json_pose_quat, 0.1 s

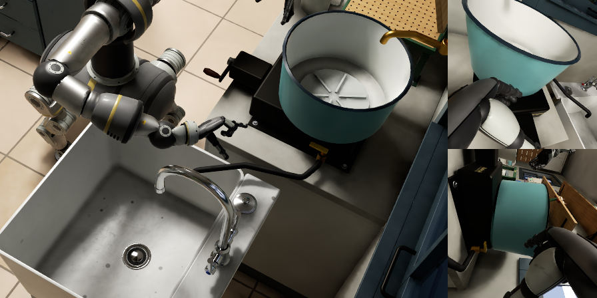R 685 -358 492, 89 12 -44, 5 93 36, 61, tips 13 -11 103, 13 89 104, 5 37 63, -8 34 56, -18 33 50. L 578 60 567, -21 -84 -50, -93 3 35, 81, tips 13 10 103, 18 -89 104, 3 -89 105, -11 -90 102, -24 -88 86. Camera 992 -1266 1896, -19 52 -84, 88 47 9
{"right": {"position": [0.685, -0.358, 0.492], "rotation": [0.509, 0.118, 0.840, 0.145], "gripper": 0.061, "thumb": [0.013, -0.011, 0.103], "index": [0.013, 0.089, 0.104], "middle": [0.005, 0.037, 0.063], "ring": [-0.008, 0.034, 0.056], "little": [-0.018, 0.033, 0.050]}, "left": {"position": [0.578, 0.060, 0.567], "rotation": [0.450, 0.663, -0.558, 0.217], "gripper": 0.081, "thumb": [0.013, 0.010, 0.103], "index": [0.018, -0.089, 0.104], "middle": [0.003, -0.089, 0.105], "ring": [-0.011, -0.090, 0.102], "little": [-0.024, -0.088, 0.086]}}

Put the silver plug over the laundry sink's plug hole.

{"right": {"position": [0.675, -0.376, 0.483], "rotation": [0.512, 0.072, 0.850, 0.100], "thumb": [0.013, -0.010, 0.103], "index": [0.014, 0.089, 0.104], "middle": [0.005, 0.036, 0.063], "ring": [-0.008, 0.034, 0.055]}, "left": {"position": [0.578, 0.060, 0.568], "rotation": [0.449, 0.662, -0.559, 0.217]}}
